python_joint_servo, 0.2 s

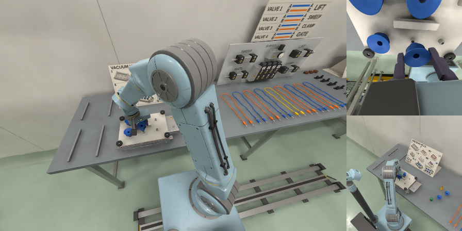R joints -38 21 1 112 -15 55 9, 405 278 128, 0 0 -100, 27 -96 0, 46. Torso joints 499. Base. Camera 17 168 624, 65 -14 -75, -21 -98 0
arm.servo_j([-0.657, 0.369, 0.025, 1.959, -0.259, 0.952, 0.159])
arm.gripper.move(0.046)
torso.move(0.499)
base.move(0.000, 0.000, 0.000)

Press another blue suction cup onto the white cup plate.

arm.servo_j([-0.657, 0.383, 0.025, 1.964, -0.254, 0.929, 0.166])
arm.gripper.move(0.037)
